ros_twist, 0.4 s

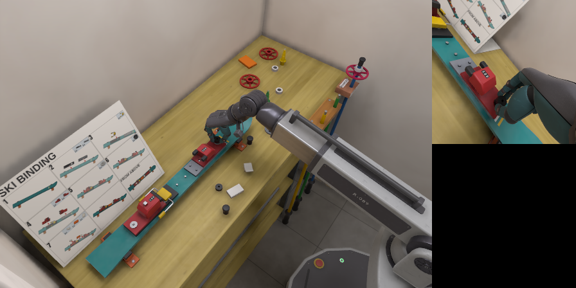R 715 -193 82, 0 0 -100, 100 -1 0, 16, tips 15 30 122, 24 60 122, 6 62 122, -8 28 64, -17 31 56. Base. Camera 456 515 1019, 21 -58 -79, -94 -35 0

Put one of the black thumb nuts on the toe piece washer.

twist: {linear: {x: 0.001, y: -0.001, z: 0.001}, angular: {x: 0.00, y: -0.01, z: -1.32}}
gripper: {position: 0.001}
thumb: {thumb_x: 0.000, thumb_y: 0.000, thumb_z: 0.000}
index: {index_x: 0.000, index_y: 0.000, index_z: 0.000}
middle: {middle_x: 0.000, middle_y: 0.000, middle_z: 0.000}
ring: {ring_x: 0.000, ring_y: 0.000, ring_z: 0.000}
little: {little_x: 0.000, little_y: 0.000, little_z: 0.000}
cmd_vel: {linear: {x: 0.000, y: 0.000}, angular: {z: 0.000}}
